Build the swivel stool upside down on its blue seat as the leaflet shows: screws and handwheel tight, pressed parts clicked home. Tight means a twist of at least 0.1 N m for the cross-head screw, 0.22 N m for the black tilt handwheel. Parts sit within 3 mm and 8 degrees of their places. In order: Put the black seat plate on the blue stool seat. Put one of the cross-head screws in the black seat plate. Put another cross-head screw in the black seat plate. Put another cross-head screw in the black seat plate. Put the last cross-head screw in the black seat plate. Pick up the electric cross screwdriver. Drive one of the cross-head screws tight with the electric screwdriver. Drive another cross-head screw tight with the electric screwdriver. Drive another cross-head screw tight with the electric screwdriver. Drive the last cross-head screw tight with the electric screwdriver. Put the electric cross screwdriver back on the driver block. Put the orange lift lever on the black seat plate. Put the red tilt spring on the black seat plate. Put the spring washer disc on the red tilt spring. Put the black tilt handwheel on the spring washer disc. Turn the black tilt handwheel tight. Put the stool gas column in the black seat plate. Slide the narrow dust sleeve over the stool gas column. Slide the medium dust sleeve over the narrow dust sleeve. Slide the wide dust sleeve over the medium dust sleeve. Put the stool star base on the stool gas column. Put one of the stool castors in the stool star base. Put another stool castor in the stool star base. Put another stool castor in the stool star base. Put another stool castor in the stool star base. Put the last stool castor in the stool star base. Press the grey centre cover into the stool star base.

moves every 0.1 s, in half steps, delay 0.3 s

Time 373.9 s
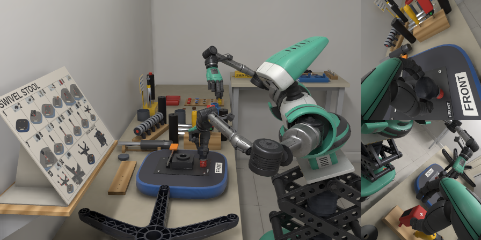C519 R545624713501600502517502401040t515519625i524574625m506575626r490540566l478539560e607614755 L521657620498600504523504403056t515489624i524417625m507417626r490460566l479461560e565623521

L507500499500504500500t500495500i500505500m500506500
L505500498500506500500t500496500i500505500m500506500
L503500499499522502500t500496500i500505500m500506500
L501500498496556503500t500496500i500499500m500501499
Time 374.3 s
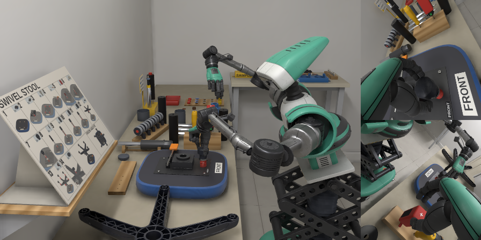C519 R545624713501600502517502401040t515519625i524574625m506575626r490540566l478539560e607614755 L522657620498600504523504403050t515486625i524421625m507421626r490460566l479461560e565623520

L501502498496584503500t500496500i500499500
L503502499499594502500t500496500
L504500502501594503500t499500500
L504500502500594504500t500491498i499505499m500506499r500500499l500500499
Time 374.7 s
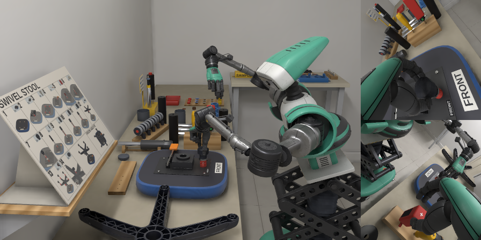C519 R545624713501600502517502401040t515519625i524574625m506575626r490540566l478539560e607613755 L522657620498600503503503400043t515481625i524422626m506424626r490460566l479461560e563625523

L502500501497596505500t500481495i499510498m500512497r500500497l501500497
L501500503497596505500t501471491i499514497m500515496
L500500504498596504500t498473492i499511498r500500497l501499497
L503500504498596504500t496472491i499511498m500514496r500500497l501499497
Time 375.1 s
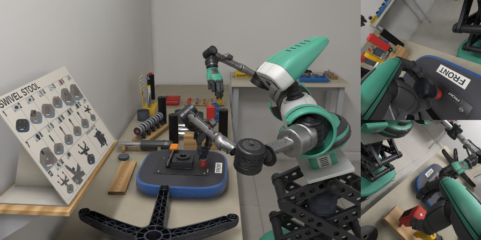C519 R545624713501600502517502401040t515519625i524574625m506575626r490540566l478539560e607614755 L522657619498600504438502421043t516480625i524423625m506423625r490460566l478461560e553628535

L504500502500578504500t493472491
L504500502498542504500t491472492r500500497l500500498
Lt488472492i500510499r500500497l500500498
L501498498500494500500
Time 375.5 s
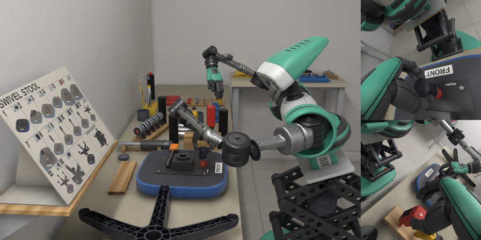C519 R545624713501600502517502401040t515519625i524574625m506575626r490540566l478539560e607613755 L522657619499600504402500480037t523479624i523427624m505426625r490460562l479460556e545628552

Lt486472491m502511497r500499497l500499498
hold
Lt486472490
hold
